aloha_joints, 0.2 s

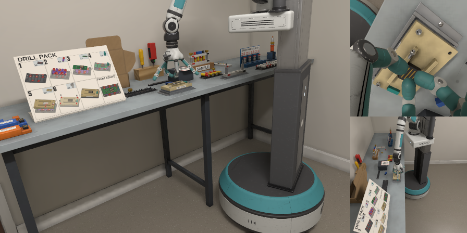R joints -45 45 110 0 25 85, 404 348 901, 1 0 -100, 77 -63 0, 14, tips 0 -15 133, 112 -36 129, 9 12 133, -9 12 133, -111 -36 131. Torso joints 815. Base. Camera -376 1472 1183, 54 -77 -34, -83 -55 -8
[-0.790, 0.790, 1.912, -0.003, 0.432, 1.479, 0.09, 0.000, -0.015, 0.133, 0.112, -0.036, 0.129, 0.009, 0.012, 0.133, -0.009, 0.012, 0.133, -0.111, -0.036, 0.131, 0.815, 0.000, 0.000, 0.000]

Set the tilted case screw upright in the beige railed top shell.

[-0.790, 0.783, 1.913, -0.003, 0.442, 1.480, 0.09, 0.000, -0.015, 0.133, 0.112, -0.036, 0.129, 0.009, 0.012, 0.133, -0.009, 0.012, 0.133, -0.114, -0.037, 0.128, 0.815, 0.000, 0.000, 0.000]
